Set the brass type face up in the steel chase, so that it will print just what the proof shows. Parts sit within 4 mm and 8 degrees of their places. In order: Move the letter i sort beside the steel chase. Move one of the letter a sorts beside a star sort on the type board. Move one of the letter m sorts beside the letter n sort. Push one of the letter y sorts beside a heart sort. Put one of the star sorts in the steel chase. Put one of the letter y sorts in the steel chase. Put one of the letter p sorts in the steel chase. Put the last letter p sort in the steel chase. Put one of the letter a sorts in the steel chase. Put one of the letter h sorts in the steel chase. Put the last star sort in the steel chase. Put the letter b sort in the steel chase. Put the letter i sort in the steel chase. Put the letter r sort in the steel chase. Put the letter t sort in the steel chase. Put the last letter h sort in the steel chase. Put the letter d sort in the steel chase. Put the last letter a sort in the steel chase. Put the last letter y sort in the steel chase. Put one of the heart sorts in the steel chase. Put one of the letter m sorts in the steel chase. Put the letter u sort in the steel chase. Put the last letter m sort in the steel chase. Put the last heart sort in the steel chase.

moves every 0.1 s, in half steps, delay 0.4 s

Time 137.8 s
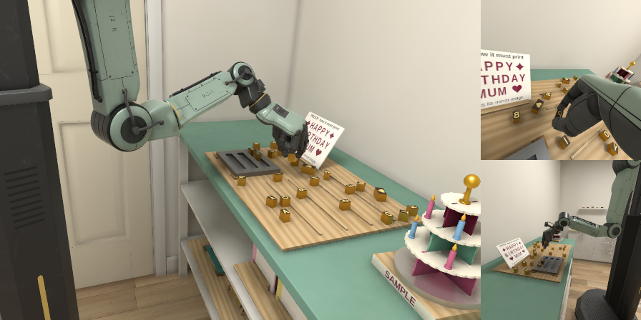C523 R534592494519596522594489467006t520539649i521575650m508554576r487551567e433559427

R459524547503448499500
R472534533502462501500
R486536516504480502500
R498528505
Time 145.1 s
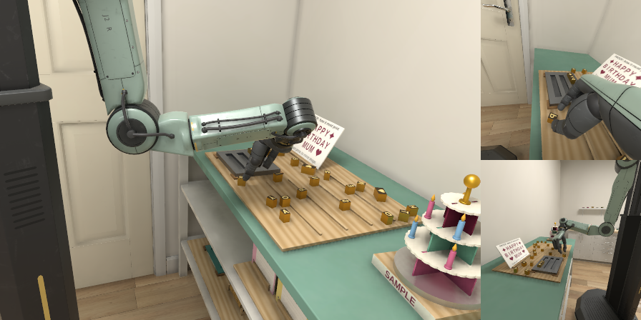C523 R506602474460591509514496599012t519534648i521579650m508552589r487549579e444559427

R493512501t500502500i500497500
R497506501t500502501i500496501m500500501
Ri500495500
Rt500504500i501494500
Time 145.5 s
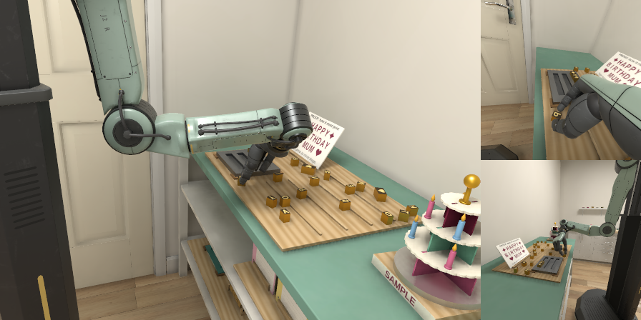C523 R503605474460591509514496599008t519537648i521576650m508552589r487549579e442559426

Rt500505500i501493500
Rt500501500i500498500
Rt501505499i501495498m500500499
Rt501509497i501492496m500500496r500500497
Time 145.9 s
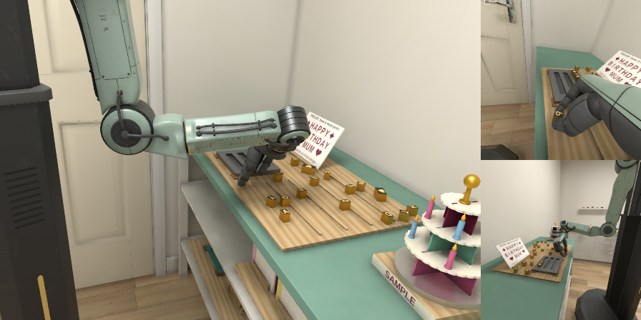C523 R503606474460591509514496599004t519538649i521572651m508552590r487549579e442559426

R498496499t501511496i502489496
R500484500m500500496r500500496
R501470503498506499500t501511497m500500496r500500497
R504456511496518498500m500500496r500500497
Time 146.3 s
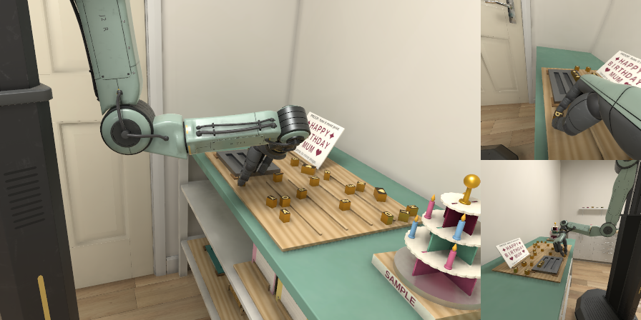C523 R503606474460591509514496599003t520539649i521570650m508552589r487549579e442559426

R507454519495534498500m500500496r500500497
R513462525490550498500m500500496r500501497
R516474533490560498500
R517484536490564498500m500500496r500501497
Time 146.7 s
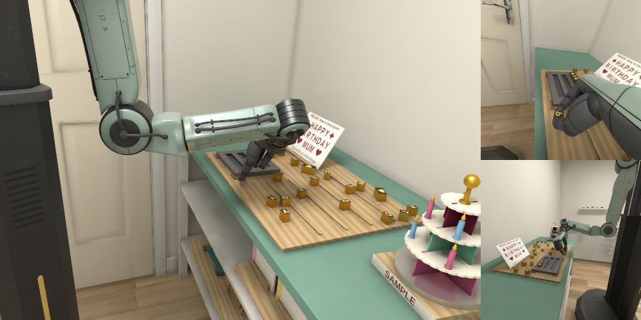C523 R504600475461592510520498598002t519540648i522570650m508553583r487549574e440559426

R516492533489564500500
R517496532493560501500m500501497r500501497
R515498531495558502500
R516500529497556503500
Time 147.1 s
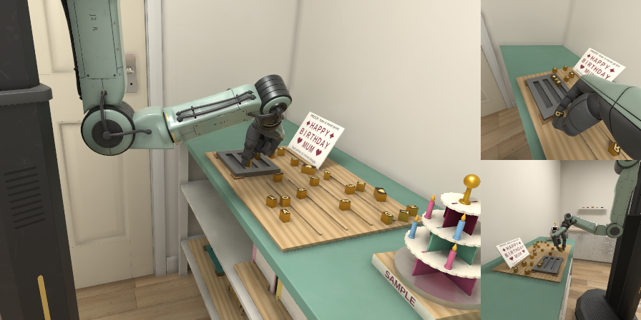C523 R507594482469593518559505581002t519540648i522570650m508553579r487550571e430559424

R514500528498554504500t502510498r500501499
R513498525498554504500
R513498525501554503500
R511498525504554500500
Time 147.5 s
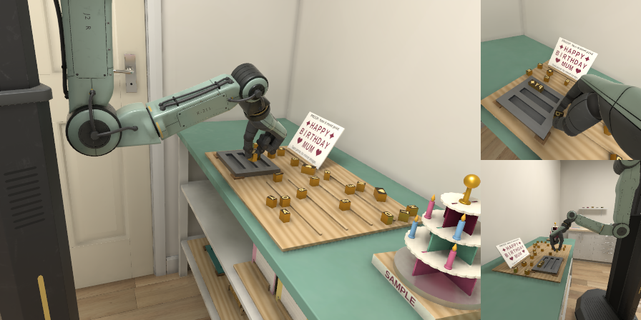C523 R511593490476594525588510547002t519540648i522570650m508554576r487551568e424559421

R507500523506554501500
R506500520507552499500
R504498521506552496500
R502498521505554494500
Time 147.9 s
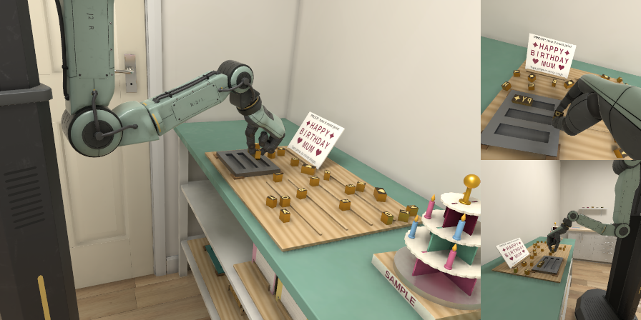C523 R514593496487593534599512507003t519540649i522570650m508554576r487552567e425559420

R500500520503554493500
R499502522503554493500
R498502523502556490500
R497504525500560489500t503511497
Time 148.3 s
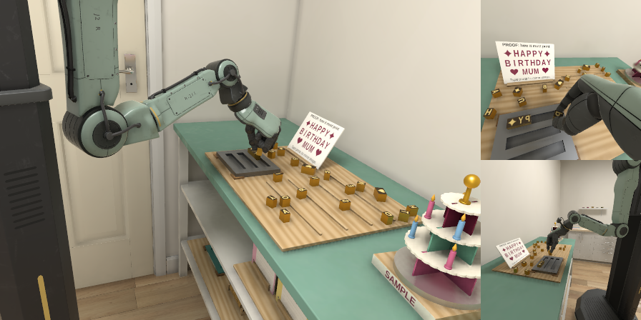C523 R516593500505591540594510468003t519540649i522570650m508554576r487552567e428559420

R497508527499562488500
R497514527496560489500
R497522525495552491500
R498528519496540494500
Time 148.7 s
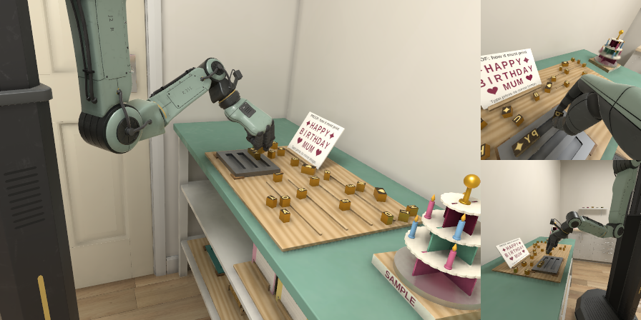C523 R516593504525590536576505435003t519540649i522570650m508554576r487552567e432560426

R499530508497520497500
R499526502498506499500
R499516497
R501506498
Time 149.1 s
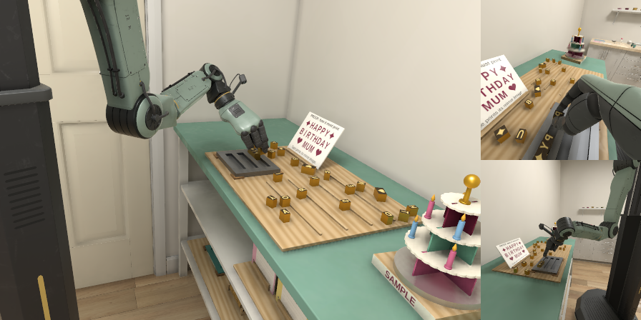C523 R516598510547587518540497408003t520540649i522570650m508554576r487552567e441557447

hold
hold
hold
R500502500503504503500
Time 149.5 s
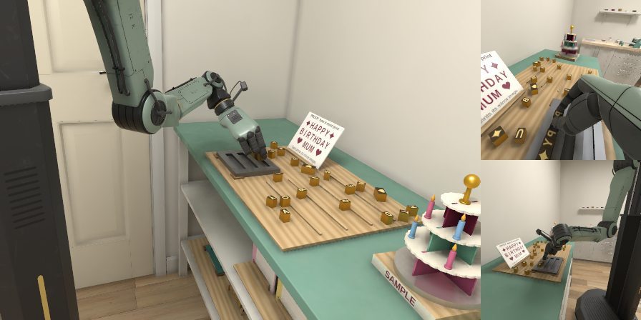C523 R516601510548586515537496407003t520540649i522570650m508554576r487552567e441556449

R501504503505508504500
R501504503
R500504500
R498504499501500498500
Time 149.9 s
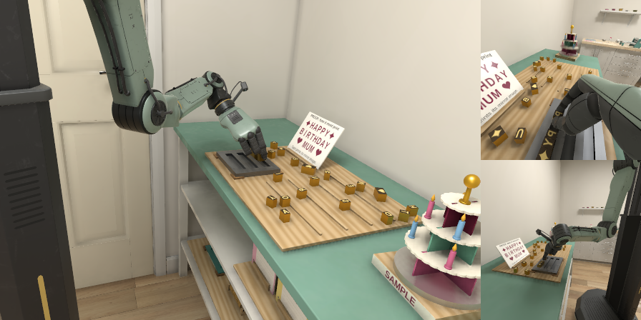C523 R516602510547587516536497407003t520540649i522570650m508554576r487552567e441556449

R496502498500500500500
R500502500499500506500
R504502502498500510500
R504502502496500509500
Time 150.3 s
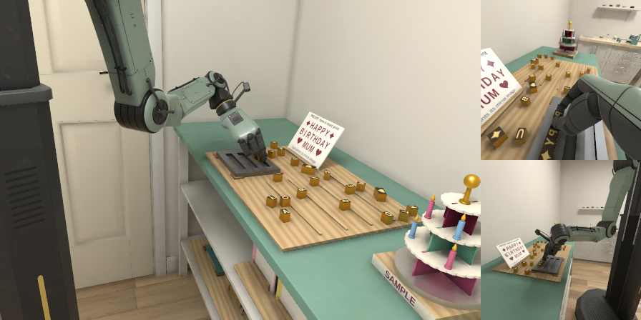C523 R516603510547587516534499406003t520540649i522570650m508554576r487552567e442556449

R502500501497500507500
R500500500
R500500500
hold
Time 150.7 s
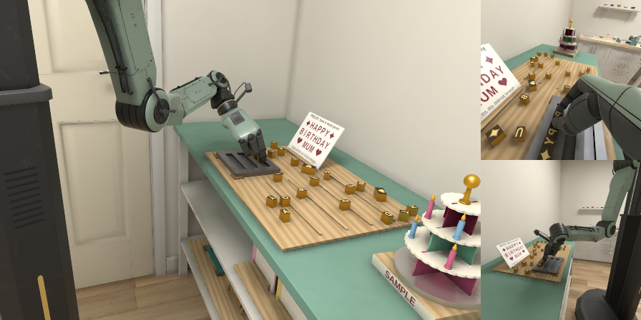C523 R516603510542590514534499406003t520540649i522570650m508554576r487552567e443555451

hold
Rt501506499i501495499
Rt501500500i500499500
Rt500499500i500501500
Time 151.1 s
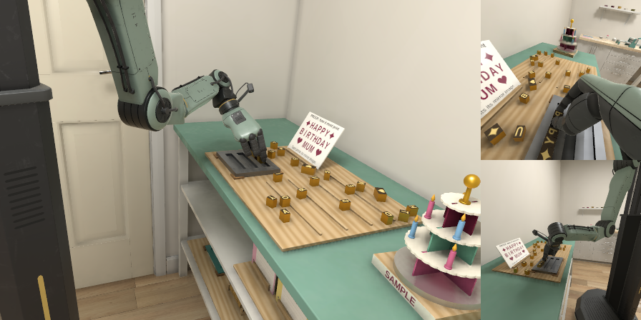C523 R516604510540590514534499406003t520540649i522570650m508554576r487552567e444555452

hold
Rt500499500i500501500
hold
Rt500496500i499504500
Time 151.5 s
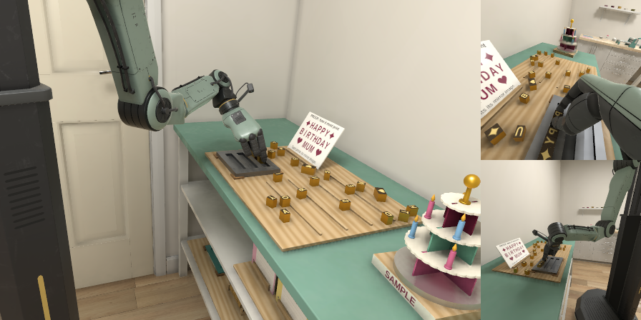C523 R516604510540590514534499406004t520539649i522571651m508554576r487552567e444555452

Ri499503499
hold
Rt500497500i500501500
hold
